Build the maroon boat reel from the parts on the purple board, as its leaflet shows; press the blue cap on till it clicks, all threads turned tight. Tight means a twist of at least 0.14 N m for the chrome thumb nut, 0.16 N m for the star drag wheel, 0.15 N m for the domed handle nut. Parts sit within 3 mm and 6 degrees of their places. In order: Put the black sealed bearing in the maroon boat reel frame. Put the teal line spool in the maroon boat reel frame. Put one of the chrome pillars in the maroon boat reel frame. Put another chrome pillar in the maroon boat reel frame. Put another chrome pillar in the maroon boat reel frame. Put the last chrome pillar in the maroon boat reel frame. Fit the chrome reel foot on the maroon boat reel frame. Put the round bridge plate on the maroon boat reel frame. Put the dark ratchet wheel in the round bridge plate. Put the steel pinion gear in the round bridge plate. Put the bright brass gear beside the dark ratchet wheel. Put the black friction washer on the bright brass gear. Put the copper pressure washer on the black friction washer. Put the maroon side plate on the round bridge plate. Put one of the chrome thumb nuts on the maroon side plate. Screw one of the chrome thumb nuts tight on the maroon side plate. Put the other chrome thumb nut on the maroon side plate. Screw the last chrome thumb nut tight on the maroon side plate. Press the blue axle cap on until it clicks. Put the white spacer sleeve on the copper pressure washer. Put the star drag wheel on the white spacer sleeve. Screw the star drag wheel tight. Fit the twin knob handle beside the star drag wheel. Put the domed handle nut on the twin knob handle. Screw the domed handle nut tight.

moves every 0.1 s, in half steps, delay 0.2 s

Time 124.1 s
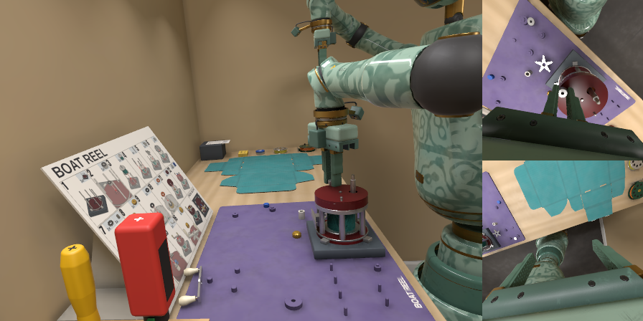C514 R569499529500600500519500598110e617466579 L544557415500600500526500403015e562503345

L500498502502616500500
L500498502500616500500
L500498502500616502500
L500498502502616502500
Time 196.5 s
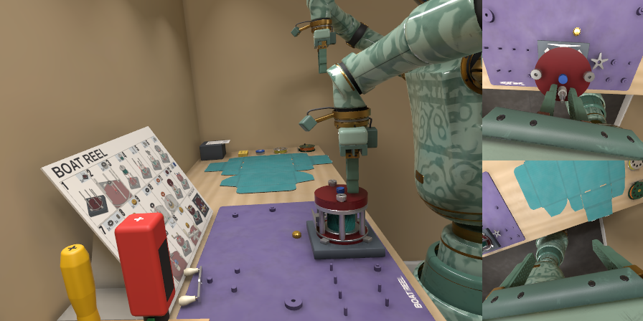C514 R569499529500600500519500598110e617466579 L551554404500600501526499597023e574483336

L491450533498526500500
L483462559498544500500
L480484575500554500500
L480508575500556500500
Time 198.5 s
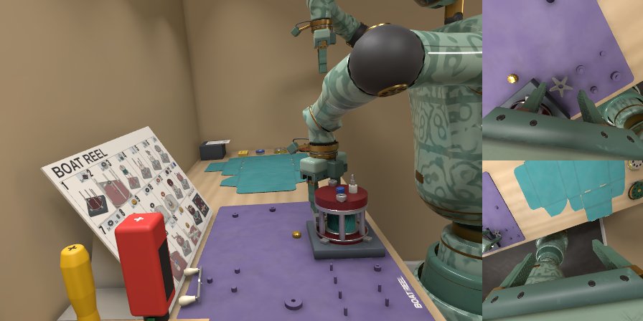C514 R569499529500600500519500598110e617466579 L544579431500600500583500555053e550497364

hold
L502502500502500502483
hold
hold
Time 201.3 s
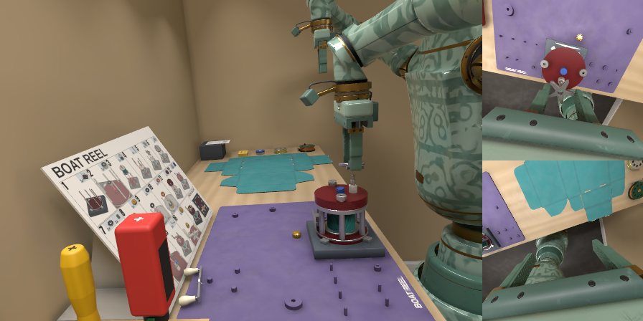C514 R569499529500600500519500598110e617466579 L551546404500600500508500600045e575479337

L502520500e494520498
L500520500e496514496
L500518500e496508500
L502514500e498502500
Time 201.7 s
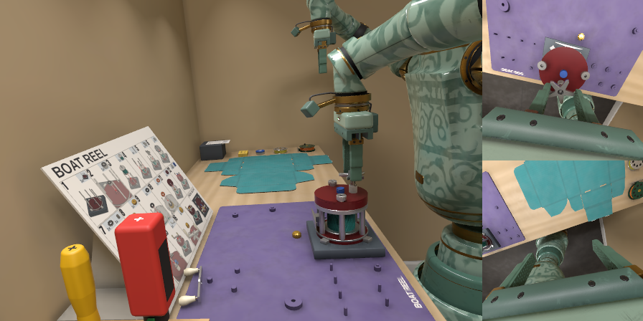C514 R569499529500600500519500598110e617466579 L551551405500600500508500600045e574482337

L502512500
L500504500
hold
hold
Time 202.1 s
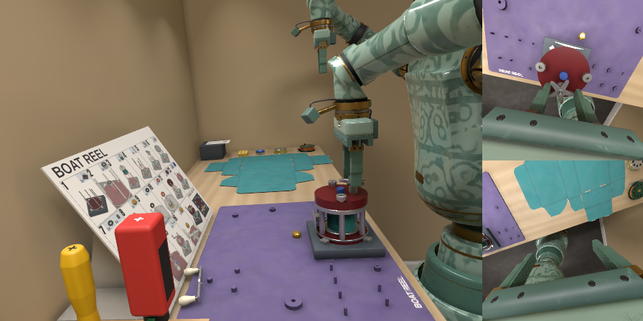C514 R569499529500600500519500598110e617466579 L551553405499600500508500600045e573483337

L502500500502546500500
L504500498500594500500
L504500498500614500500
L504500498500616500500
L502500496500616500500
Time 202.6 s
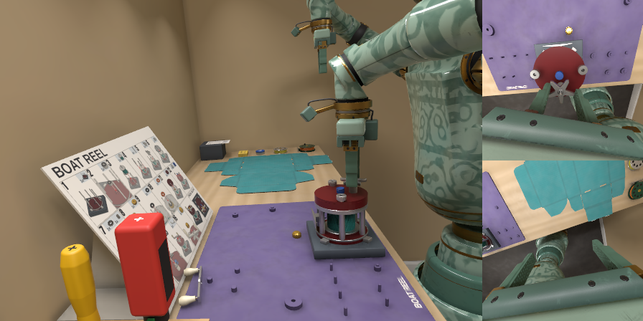C514 R569499529500600500519500598110e617466579 L552553404500600501558500581045e573486336

L502500496500616500500
L500500496500616502500
L500500496500616502500e502510496
L498500496500616502500
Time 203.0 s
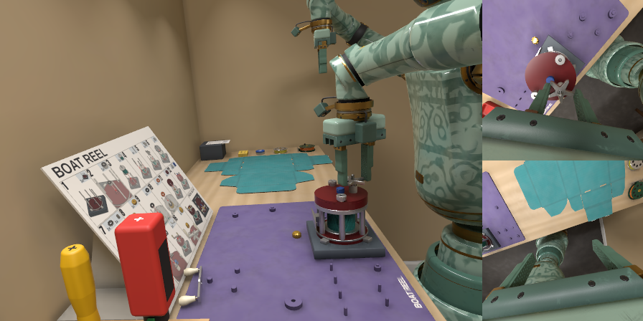C514 R569499529500600500519500598110e617466579 L552553404500600501600500510045e574490335

L498500496500616502500
L496500498500616502500
L496500498500614502500
L496500500502614502500
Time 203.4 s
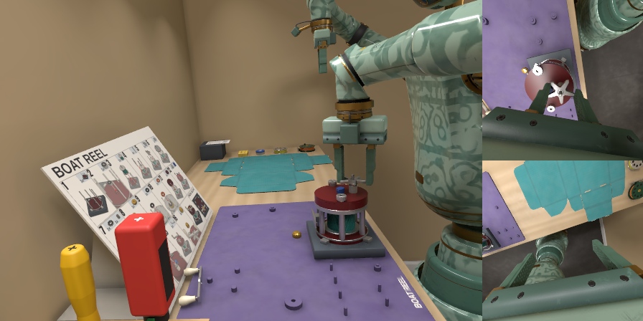C514 R569499529500600500519500598110e617466579 L552553403500600500573500431045e574493334

L496500500502616502500
L494500502502616502500e500506500
L494500502502616502500
L496500504502616502500
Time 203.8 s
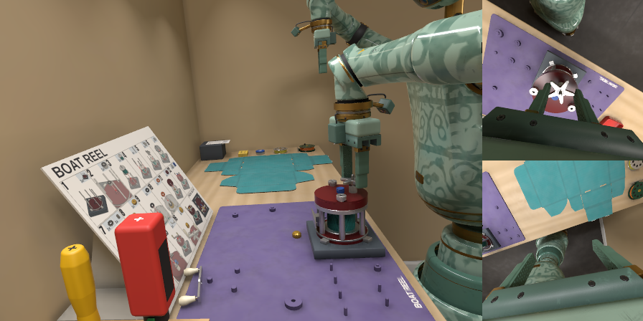C514 R569499529500600500519500598110e617466579 L552553402500600500508500400045e574495334

L496500504502616502500
L496500506502616502500
L498500506502616502500
L498500506502614500500
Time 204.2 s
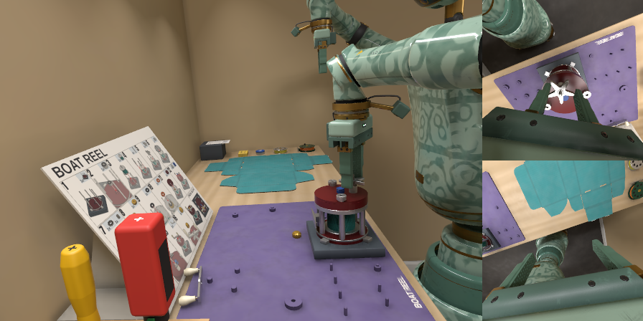C514 R569499529500600500519500598110e617466579 L551553403500600500423500437045e573498335

L500500506502606500500e498506502
L500500506502568500500
L500500504502528500500
hold
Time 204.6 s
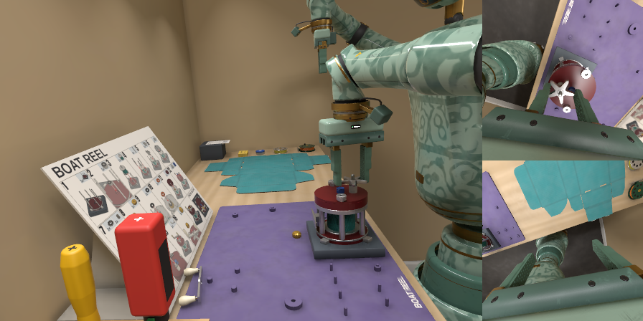C514 R569499529500600500519500598110e617466579 L550553403500600500400500502045e572499335

hold
L500500502502498500523
hold
hold
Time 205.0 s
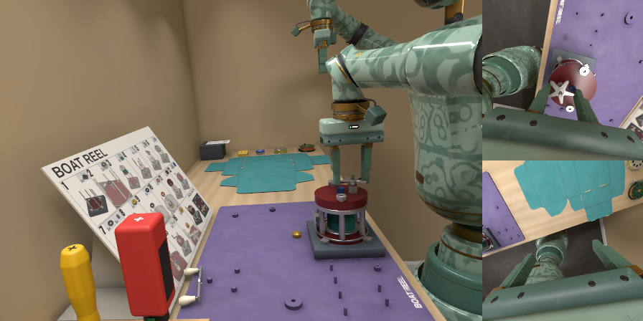C514 R569499529500600500519500598110e617466579 L550553403500600500400500505045e572499335

hold
L502500500500492500500
L502500500500452500500
L502498498500408500500
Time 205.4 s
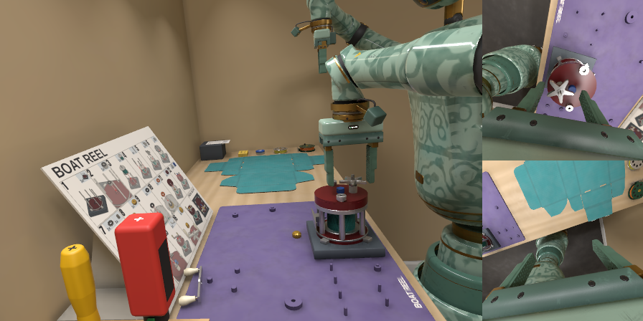C514 R569499529500600500519500598110e617466579 L550554404500600501400500504068e573500335

L502498496500386500500
L504498496500382500500
L504500498500382498500
L504500500500382498500e500484502
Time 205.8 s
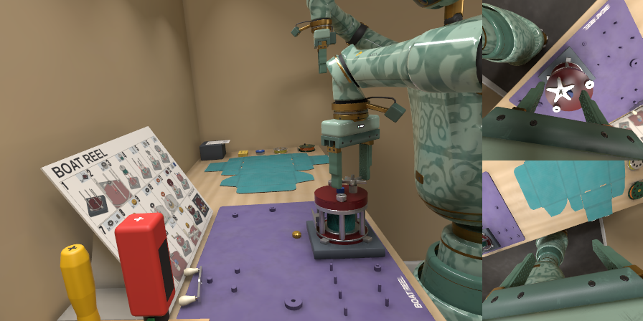C514 R569499529500600500519500598110e617466579 L551554403499600500419500442068e573498335

L502498500500382500500
L502498500500382500500
L502498500500382500500
L502500502500380500500
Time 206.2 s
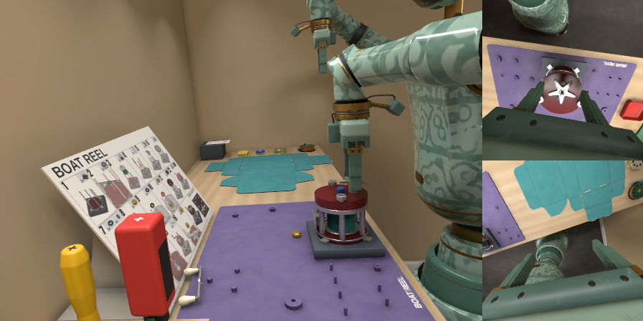C514 R569499529500600500519500598110e617466579 L551553403500600501492500400068e573495334

L502500502500382500500
L502498500500382498500e500482502
L500498500500382498500
L500498500500382500500
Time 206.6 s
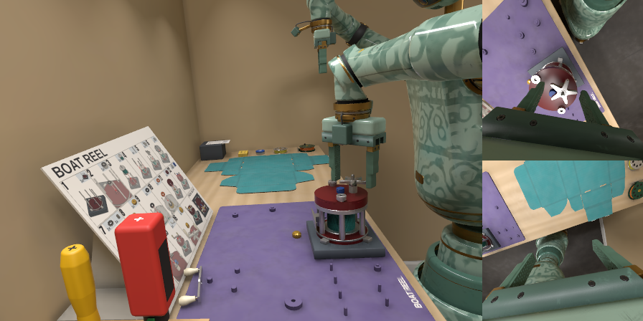C514 R569499529500600500519500598110e617466579 L551553404500600501578501438068e573492335

L500500500500382500500
L500500500500382500500
L498498498500382500500e502484502
L500498498500382498500
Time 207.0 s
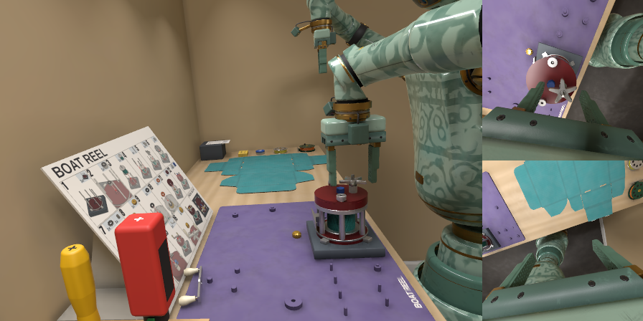C514 R569499529500600500519500598110e617466579 L551553404499600500598501520068e573490335

L500498498502382498500
L502500498502382500500
L502500498500382500500e504480502
L504498498500382500500
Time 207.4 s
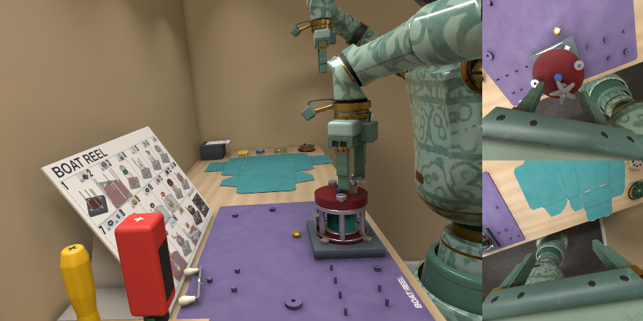C514 R569499529500600500519500598110e617466579 L551553403500600501557499582068e574487335

L504498498500382500500e502496500
L504498498500382498500
L504500500500382498500
L504500500500390500500
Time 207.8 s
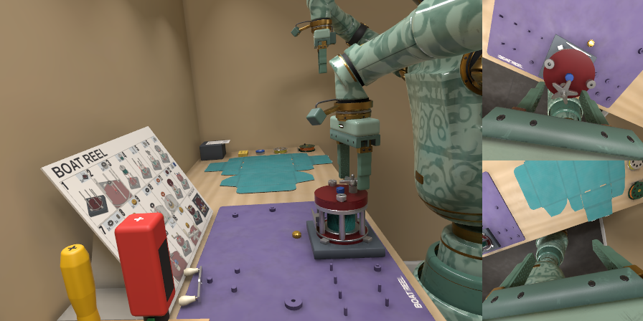C514 R569499529500600500519500598110e617466579 L552553403500600500464500593068e575484336

L502500500500430500500
L502498500502474500500
L502498500500496500500
hold
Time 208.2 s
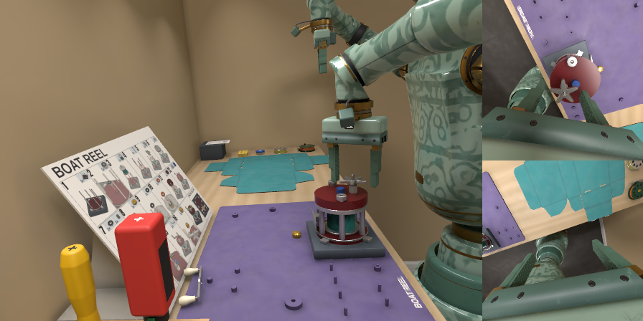C514 R569499529500600500519500598110e617466579 L552553403500600501422499562068e575483336

L500500500
hold
hold
hold
L502500500
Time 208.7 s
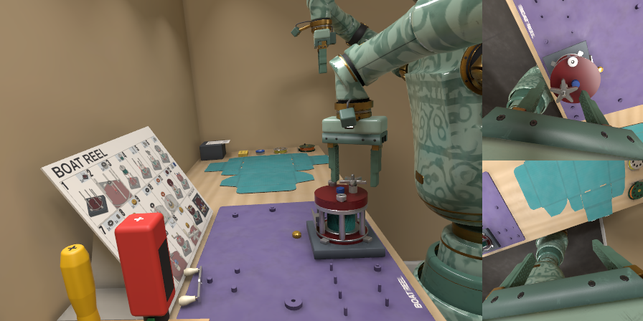C514 R569499529500600500519500598110e617466579 L552553403500600500422500562068e575482336

hold
hold
L502500500500500500468
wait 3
L500498498500508500500
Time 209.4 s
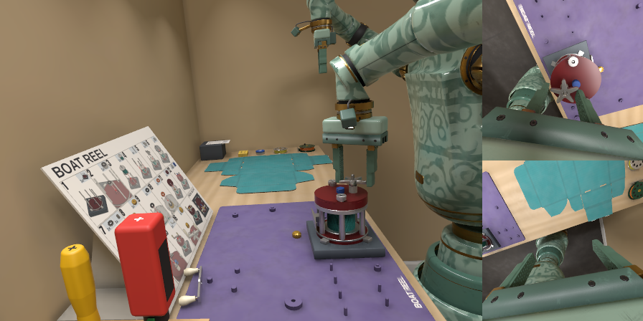C514 R569499529500600500519500598110e617466579 L552554403500600500422500562045e575482336

L498498498500548500500
L498498498500592502500
L496498498500612502500
L496498500500616500500
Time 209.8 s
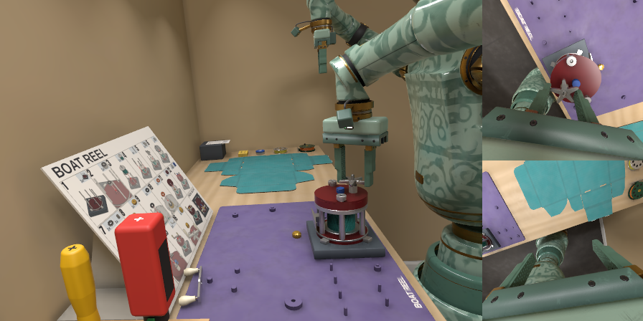C514 R569499529500600500519500598110e617466579 L552554403500600500438500579045e575484336

L496498500500618500500
L496498502500618502500e498512498
L496498502500618502500
L496498502500618500500
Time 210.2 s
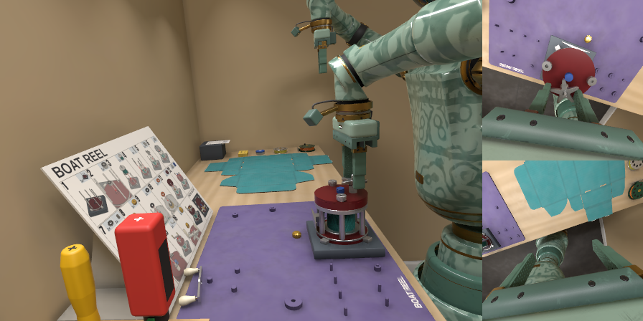C514 R569499529500600500519500598110e617466579 L551554403500600500509500600045e574487335

L498498504500618500500
L498498504500618502500
L500498504502618502500e500506498
L500498504500618502500
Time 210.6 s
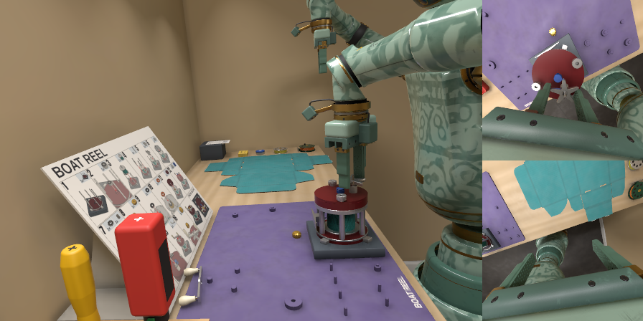C514 R569499529500600500519500598110e617466579 L551554403500600500587500549045e573491335

L502498504500618502500
L502498504500618502500
L502498504500616502500
L504498504500618502500
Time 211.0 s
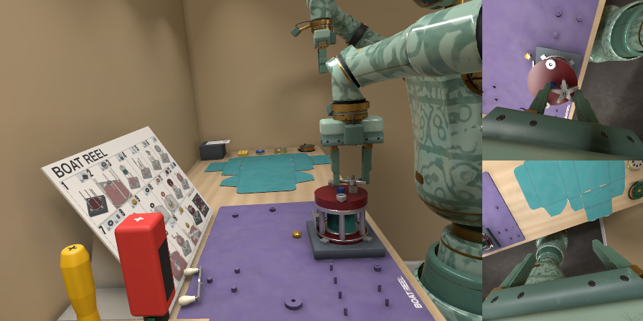C514 R569499529500600500519500598110e617466579 L550554404500600500597500475045e573492335

L504498504500618502500
L504498502502618502500
L504498502502618500500e502506498
L504498500500618502500
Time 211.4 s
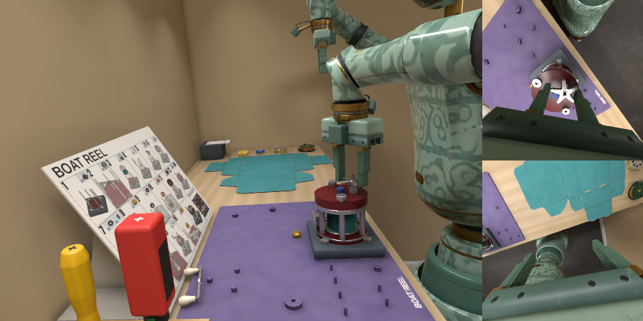C514 R569499529500600500519500598110e617466579 L551554404500600500544500410045e572495336

L504498500502616502500
L504498498500616500500
L504498498500618500500
L502498498502618500500
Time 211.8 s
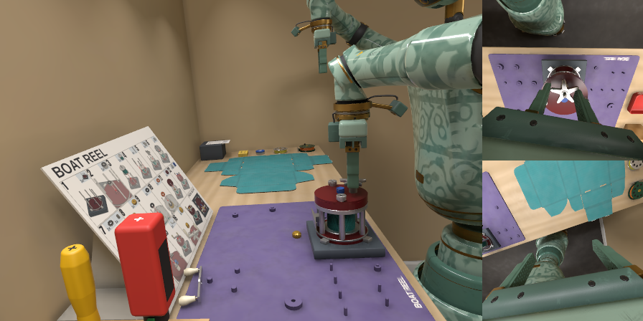C514 R569499529500600500519500598110e617466579 L552554404500600500451500413045e572498335

L502498498500618500500
L502498498500610502500
L500498498502570500500
L500498500500526500500
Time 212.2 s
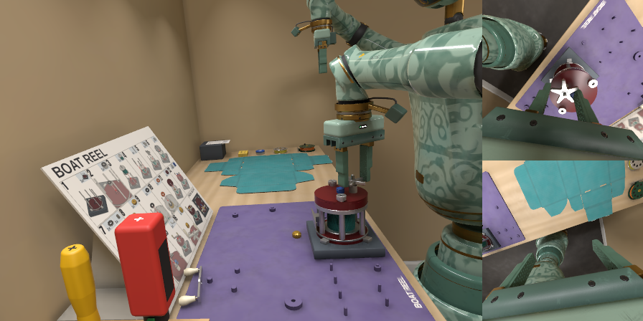C514 R569499529500600500519500598110e617466579 L552554404500600500402500481045e573501334

hold
hold
L500498502500500500523
hold
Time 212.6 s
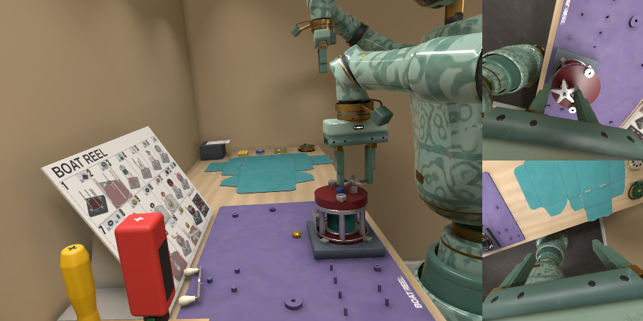C514 R569499529500600500519500598110e617466579 L552554403500600500400500502045e573502334

hold
hold
L502500498500492502500
L502500500500454500500
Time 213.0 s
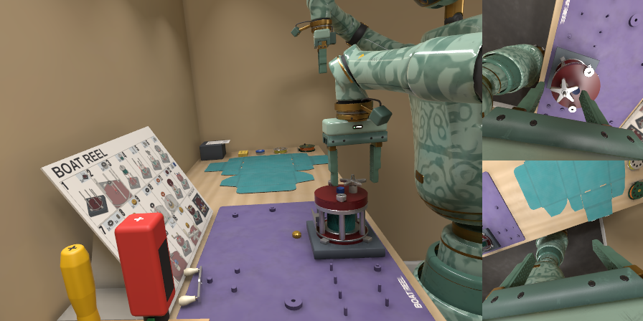C514 R569499529500600500519500598110e617466579 L552554404500600500400500502068e573502335

L500500502502412500500e500484502
L500498504500390500500
L500498504500386500500
L498498502500386498500
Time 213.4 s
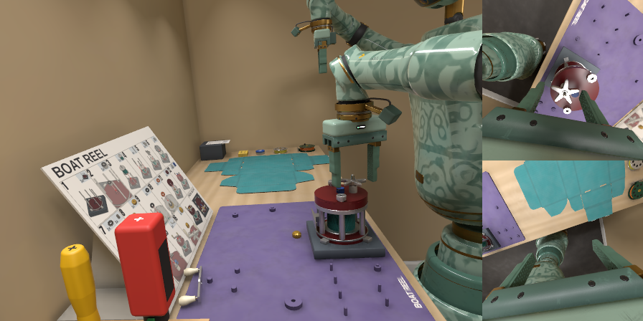C514 R569499529500600500519500598110e617466579 L552554404500600501405500469068e573500335

L498498502502386500500
L498500502500386500500
L498500500500386500500
L496500500500386498500
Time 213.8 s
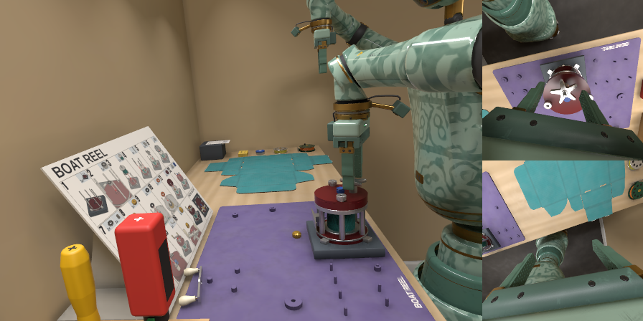C514 R569499529500600500519500598110e617466579 L552554404500600501459500409068e572498335

L496498498500386498500e502480498
L498498498500386500500
L498498498500386500500
L500500498500388500500
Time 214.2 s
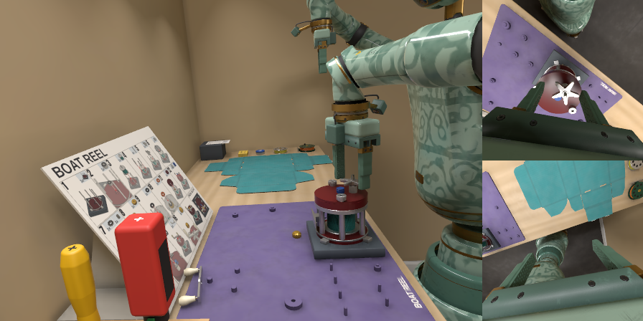C514 R569499529500600500519500598110e617466579 L551554404500600501550501413068e572494335

L498500496500386500500
L500498496500386500500
L500498496500386498500
L502500496500386498500
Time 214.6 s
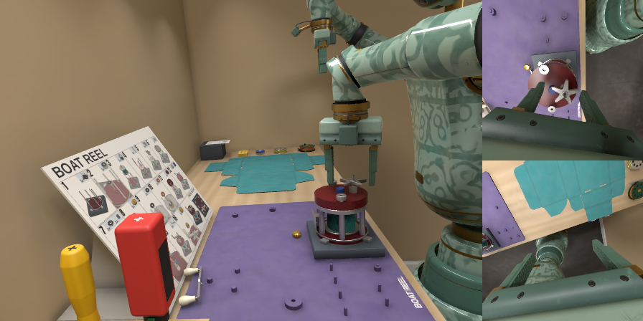C514 R569499529500600500519500598110e617466579 L550554404499600500595501469068e573493335

L502500496500386500500
Re500500500 L502498496500388500500e506482498
L504498496500388500500
L504498498500386500500
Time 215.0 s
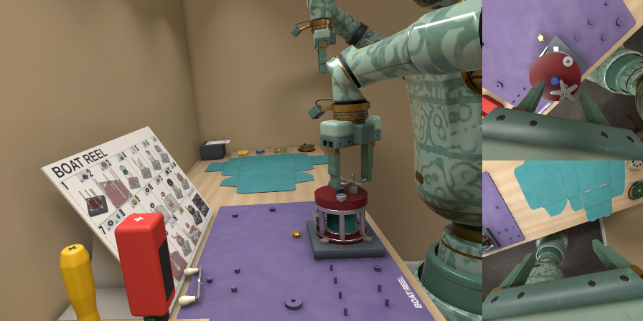C514 R569499529500600500519500598110e617466579 L551554403500600500586500550068e574491335

L504500500502386500500
L504500500502386500500
L504500498500394498500
L504498500500434498500
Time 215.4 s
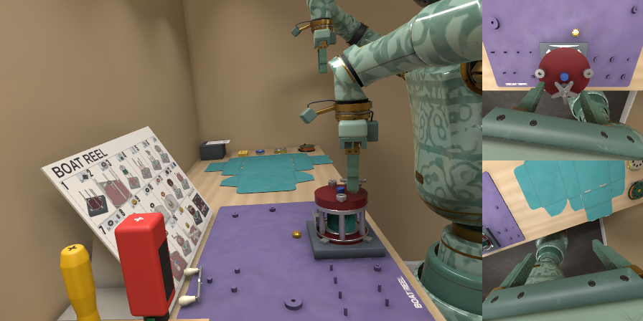C514 R569499529500600500519500598110e617466579 L551554403499600501511500599068e575487335

L502498500500476500500
L502500500500496500500
hold
L500498500500500500468
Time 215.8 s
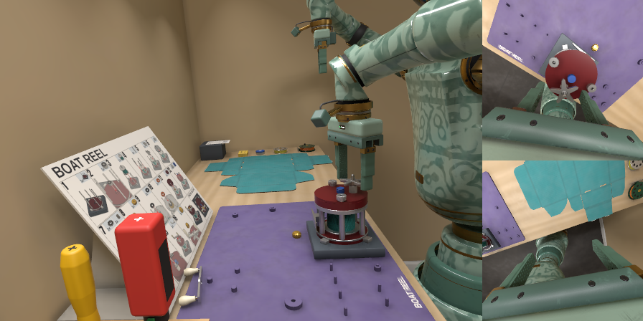C514 R569499529500600500519500598110e617466579 L552554403500600500471500596068e575486335

hold
hold
L500500500
L500500500500508500500
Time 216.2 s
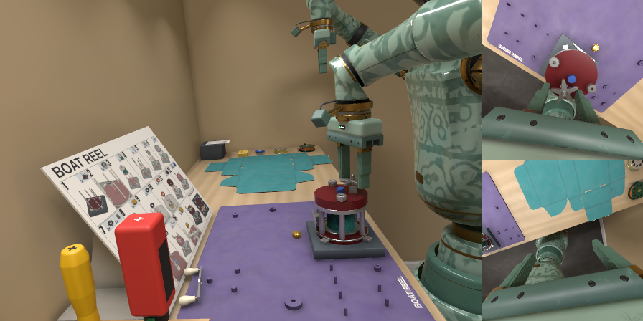C514 R569499529500600500519500598110e617466579 L552554403500600500470500595045e575486335

L498500500500548500500
L498500500500590500500e500506496
L496500502500610502500
L496500502500614502500
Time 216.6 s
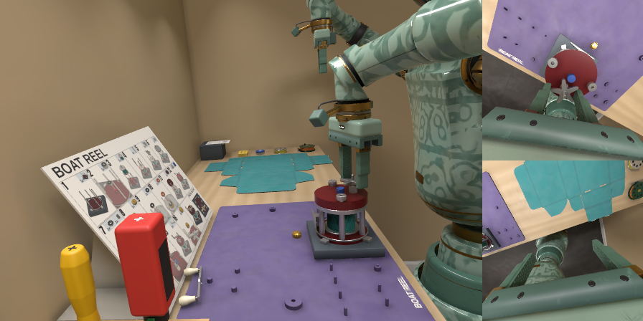C514 R569499529500600500519500598110e617466579 L551554403500600500493500600045e574487335

L496500502500614500500
L498500504500614500500
L498500504500614502500
L498500504500616502500
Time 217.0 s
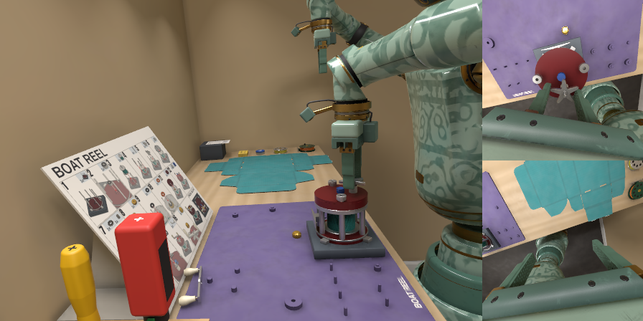C514 R569499529500600500519500598110e617466579 L551554403500600500569500572045e574490335

L500500504500616502500
L500500504502614500500e498504502
L502500504502614500500
L502500504500614502500
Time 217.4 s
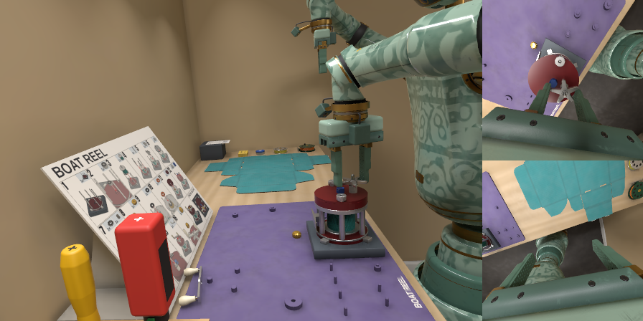C514 R569499529500600500519500598110e617466579 L550554404500600500600500496045e573492335

L502500504500614502500
L504500504502614502500
L504500502502614502500
L504500502502616502500
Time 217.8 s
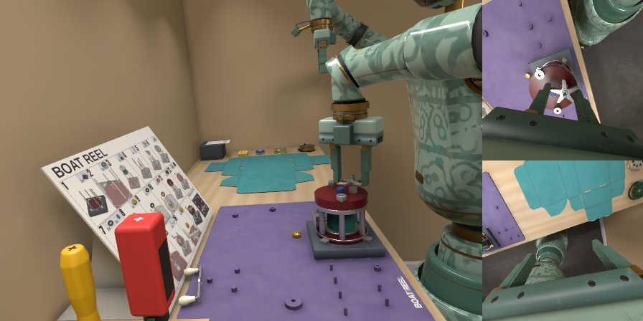C514 R569499529500600500519500598110e617466579 L551554404500600500564500423045e572494336

L504500502502616502500
L504500500502614502500
L504500500502614500500
L504500500500614500500e502508496
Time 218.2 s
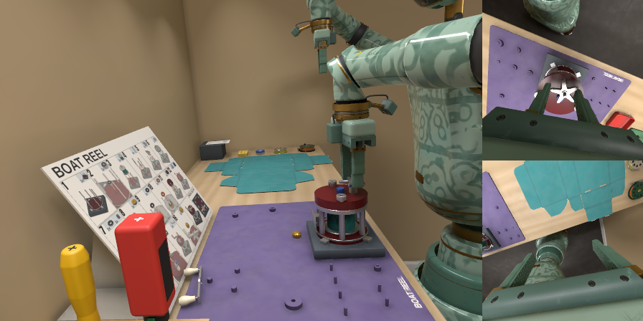C514 R569499529500600500519500598110e617466579 L551554404500600500495500400045e572497335

L502500498500614500500
L502500498502614500500
L502500498502614500500
L500500498500608500500
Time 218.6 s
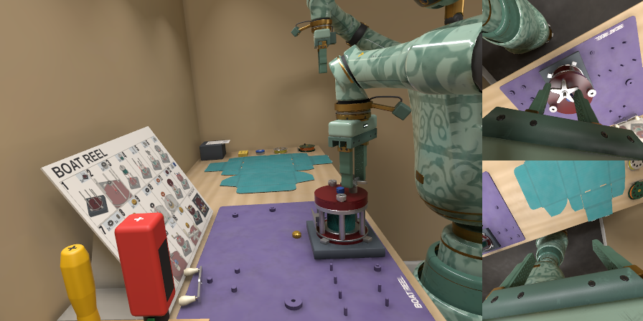C514 R569499529500600500519500598110e617466579 L552554404500600500422500437045e572499335

L500500500500568500500
hold
L500500502500504500500
hold
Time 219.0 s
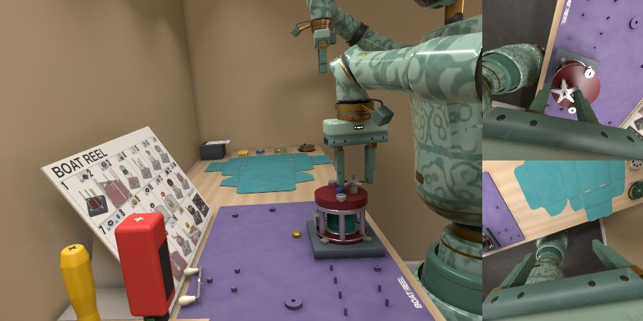C514 R569499529500600500519500598110e617466579 L552554403500600500400500504045e573502334

hold
L500500502500500500523
hold
hold
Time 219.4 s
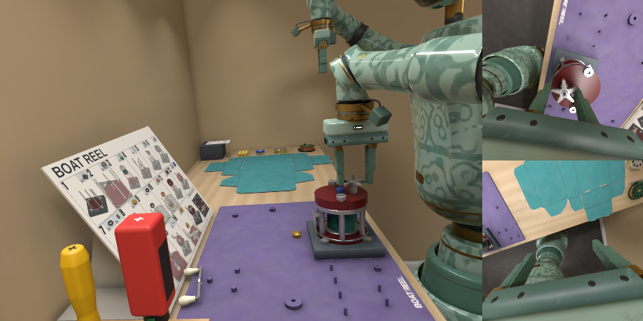C514 R569499529500600500519500598110e617466579 L552554403500600500400500505045e573502334

hold
L502498500502490500500
L500498502502450500500
L500498502500408500500e498484502
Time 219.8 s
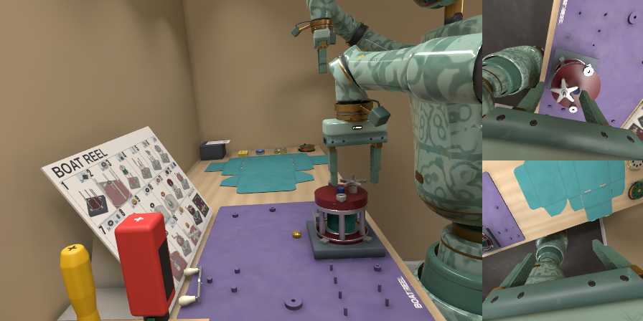C514 R569499529500600500519500598110e617466579 L552554404500600500400500504068e573502334

L498500502500386500500
L498500502500382500500
L498498500500382498500
L498498500500382498500
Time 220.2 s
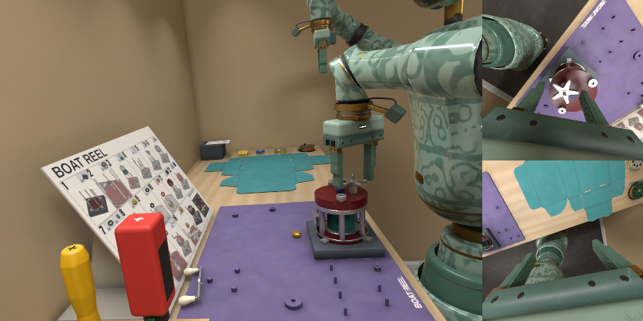C514 R569499529500600500519500598110e617466579 L552554404499600501413500451068e573500335

L500500500500382500500
L500500500500382500500
L500498498500382500500e502482500
L498498498500382500500
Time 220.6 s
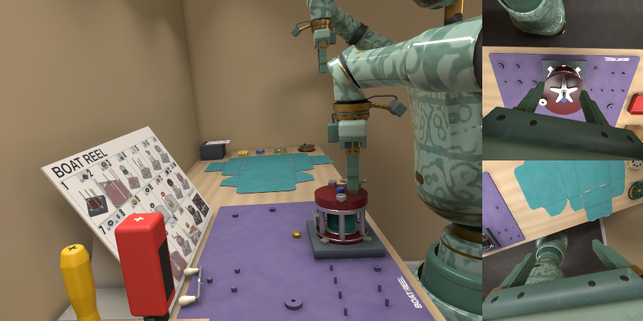C514 R569499529500600500519500598110e617466579 L551554404500600501481501402068e573498335

L500498498500382500500
L502500498500382498500
L502500498500382498500
L502500498500382500500
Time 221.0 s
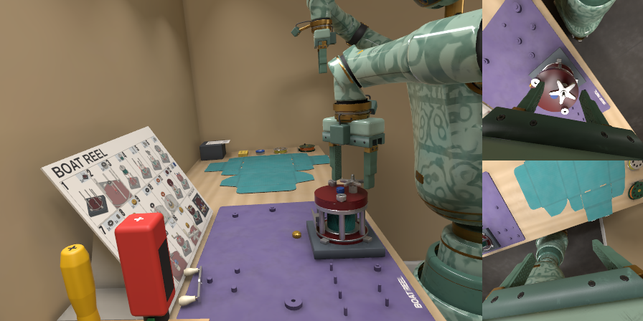C514 R569499529500600500519500598110e617466579 L551554404499600501571501430068e573494335

L502498500500382500500e500484502
L502498500500382498500
L502498500500382498500
L502500502500382500500
